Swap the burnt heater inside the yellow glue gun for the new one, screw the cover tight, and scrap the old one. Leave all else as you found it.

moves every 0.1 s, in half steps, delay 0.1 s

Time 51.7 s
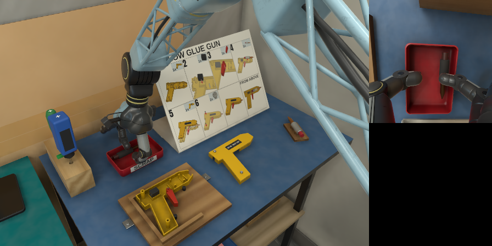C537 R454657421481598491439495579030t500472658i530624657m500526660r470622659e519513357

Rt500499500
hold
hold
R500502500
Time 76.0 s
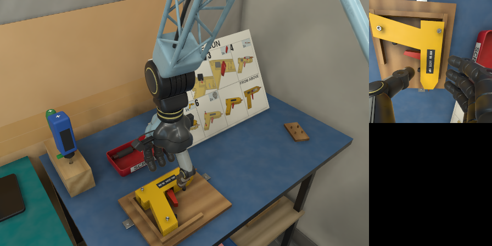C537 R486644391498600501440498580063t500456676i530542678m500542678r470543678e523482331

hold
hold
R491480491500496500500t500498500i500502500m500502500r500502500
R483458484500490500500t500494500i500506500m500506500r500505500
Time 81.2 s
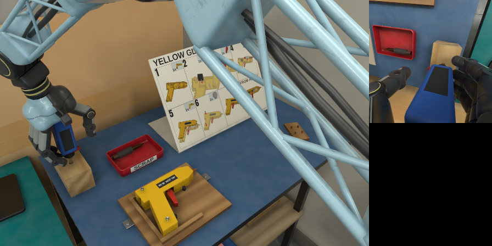C537 R421631404516598514427521435081t500449676i530550678m500553678r470550678e494508337

R489474492483502518500t500513499i500493500m500492500r500493500
R493462495481502519500t500496500i500501500m500498500r500501500
R495452496483502518500t500494501i500501500m500498500r500501500
R496452497486502517500r500501500
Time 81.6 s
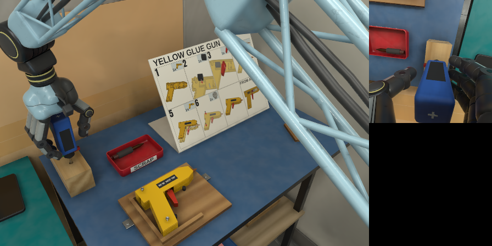C537 R419626403504600503424505435064t500459675i530544678m500546678r470545678e502505341

R499460498490502510500
R500478500
R500494500498500501500
hold
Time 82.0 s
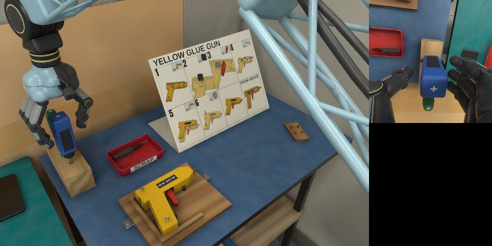C537 R419617402496600496423495436069t500453676i530546678m500546678r470546678e507503343

Rt500502500i500498500m500498500r500498500
Rt500505500i500495500m500495500r500495500
Rt500509500i500491500m500492500r500491500
Rt500511500i500489500m500489500r500489500
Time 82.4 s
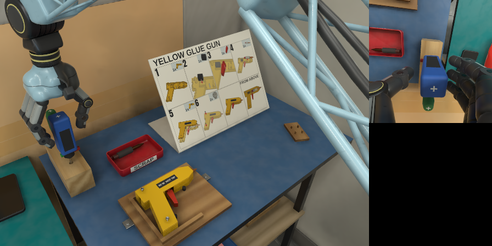C537 R419618402496600496424494436064t500455676i530543678m500543678r470543678e508503343

Rt500512500i500489500m500488500r500489500
Rt500512500i500489500m500488500r500489500
Rt500512500i500489500m500493500r500489500
Rt500512500i500488500m500501500r500488500
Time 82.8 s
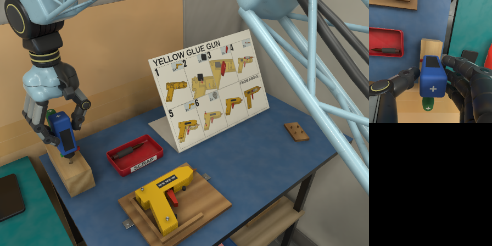C537 R418618402496600496424494436040t500469676i530530678m500532679r470530678e508503343

Rt500500499i500488500m500502499r500488500
Rt500505498i500499499m500494498r500499499
Rt500512495i500497497m500487497r500499498
Rt500518494i500496497m500486497r500499498
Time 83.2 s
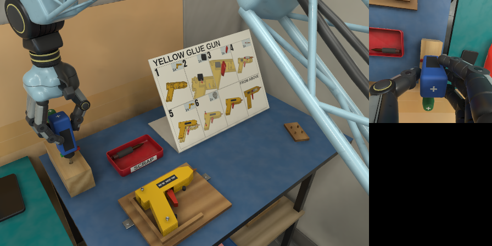C537 R419618402496600496424494436038t500471676i530523678m500533678r470520678e508503343

hold
R500498500m500486497r500497499
Ri500495499m500485497
Rm500484496
Rt500516494m500483496
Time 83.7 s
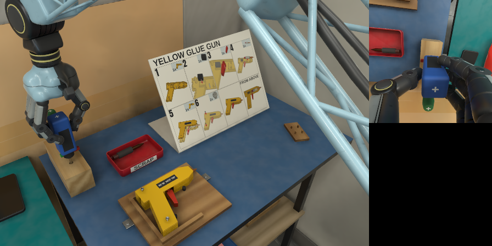C537 R419618402496600496424494436036t500474675i530522677m500534678r470519677e508503343

Ri500495498m500482496r500498499
Rt500517494
hold
Rt500518494m500481496r500498500
Rt500518493m500480495
R500496500
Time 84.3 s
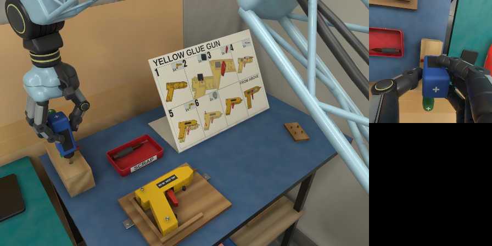C537 R419618402496600496424494436036t500475675i530520677m500534679r470519676e508503343

Rt500518493i500495499r500497499
hold
Rt500519493m500479494
Rt500519492m500478494
R502486499t500521492i500495499m500477494
R502466499
R502436499
R500408500
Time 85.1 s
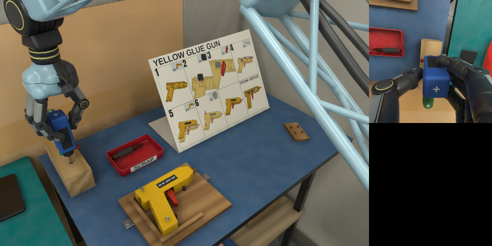C537 R419615402496600496424494436035t500476675i530519677m500535679r470518676e508501343

R512400496500500500500
R528406489
R555436480
R581474473498500501500
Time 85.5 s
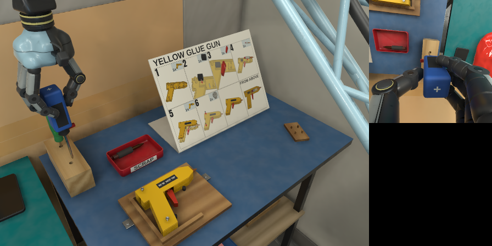C537 R421596401496600496424494436035t500476675i530519677m500535679r470518676e513493338

R600502467
R604508465498500501500
R602506461
R603506463498500501500i500495498m500475493r500498500
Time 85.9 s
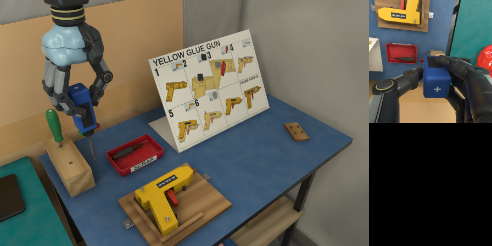C537 R441594394495600496424493436035t500476675i530519677m500535679r470517676e528479331

R601512464
R597518466
R574528474
R543538486
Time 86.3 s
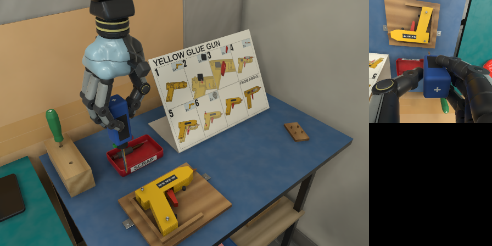C537 R462597386494600495424492436035t500476675i530519677m500535679r470517677e541469322

R516536496
hold
R502500499500500500500
hold
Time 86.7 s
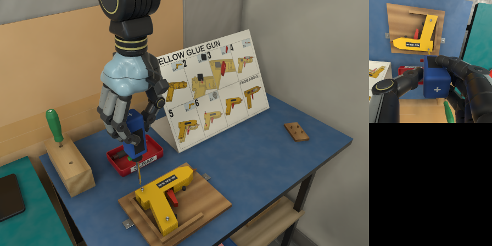C537 R468604384494600495424492436035t500476675i530519677m500535679r470517677e542469323

hold
hold
R503500496
R506504494501500502500
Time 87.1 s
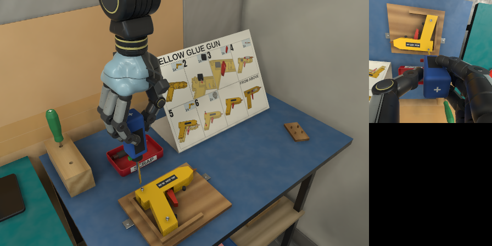C537 R468603384494600495424492436035t500476675i530519677m500535679r470517677e542469323

R508506494
R506508494
R503508496
R499506498
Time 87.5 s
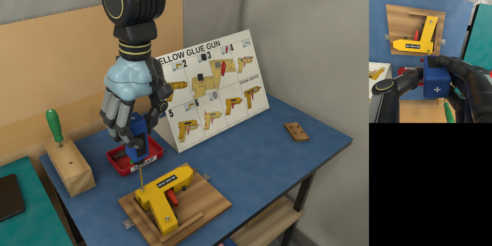C537 R469605383493600495424492436035t500476675i530519677m500535679r470517677e543468322

R500502500
R500500500t500519492i500497499m500475492r500499500
hold
hold
R500502500
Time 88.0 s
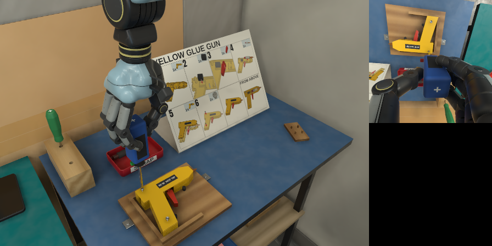C537 R469606383493600495424492436035t500476675i530519677m500535679r470517677e543469323

R500506500
R500510500
R502512499
R502516499
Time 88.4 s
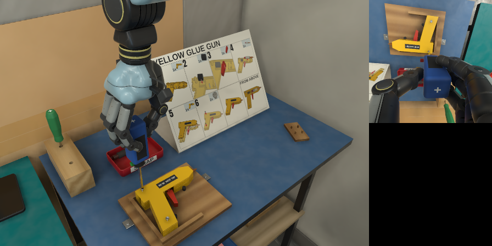C537 R469607383493600495424492436035t500477675i530519677m500535679r470517677e542469323

R502518499
R502518499500500500500t500517494m500472492
Rt500518493i500494498m500480496r500495497
hold
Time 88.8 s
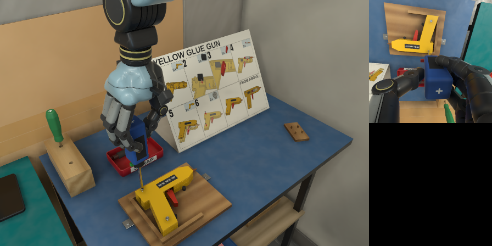C537 R469608383492600496424491436035t500478674i530519676m500537678r470517677e543469324

hold
Rm500478496r500498500
hold
hold
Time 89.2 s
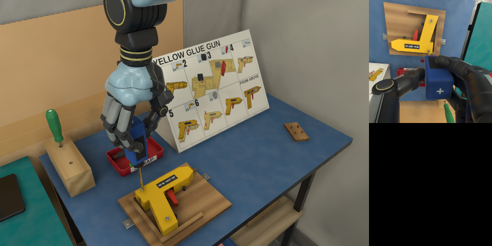C537 R469608383492600496424491436035t500479673i530518676m500538678r470515675e543469324

hold
hold
hold
hold
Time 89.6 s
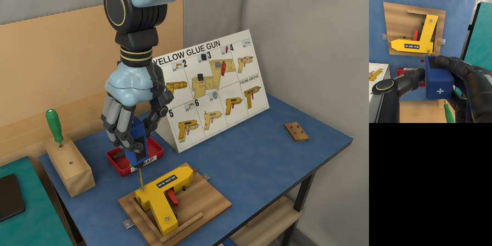C537 R469608383492600496424491436035t500479673i530518676m500538678r470515676e543469324

hold
hold
hold
hold
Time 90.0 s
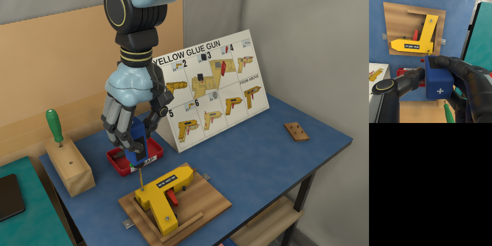C537 R469608383492600496424491436035t500479674i530518676m500538678r470515676e543469324

hold
hold
hold
hold
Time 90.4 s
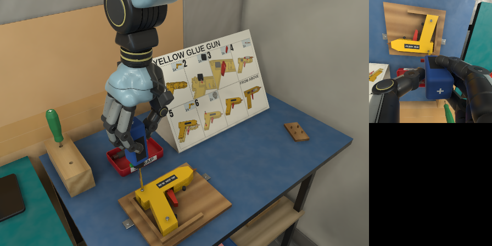C537 R469608383492600496424491436035t500479674i530518676m500538678r470515676e543469324

hold
hold
hold
hold
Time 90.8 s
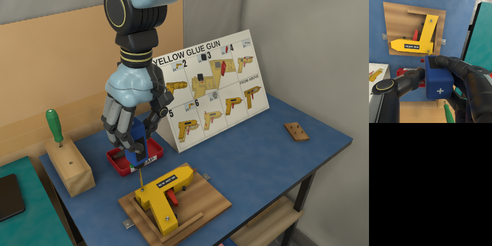C537 R469608383492600496424491436035t500479674i530518676m500538679r470515676e543470324

Rm500476495r500499500
hold
hold
hold
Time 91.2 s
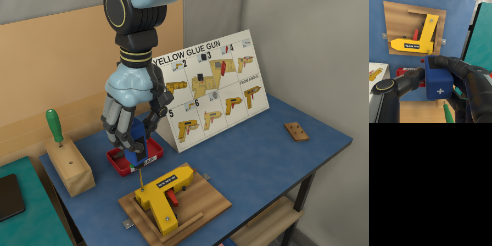C537 R469608383492600496425491435035t500479674i530517676m500538679r470516676e543470324

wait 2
R502510499
R502506499
R502502499i500498500r500498499
R502500499499500498500
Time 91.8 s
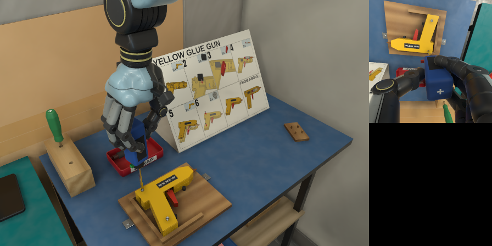C537 R469608383492600495425491434036t500479674i530516676m500538679r470516676e543470324

R502500499499494498500
R500500500500490500500
R500498500500488500500
R500490500502492499500
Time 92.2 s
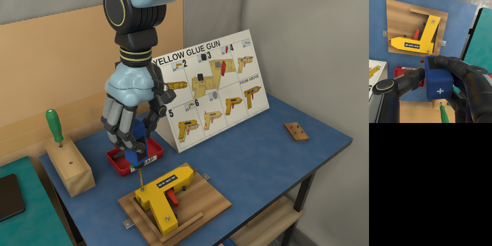C537 R469608383493600494430491429036t500479674i530516676m500538679r470515676e543470325

R500480500
R505464493500502500500
R514456483500504500500
R536464458499506503500
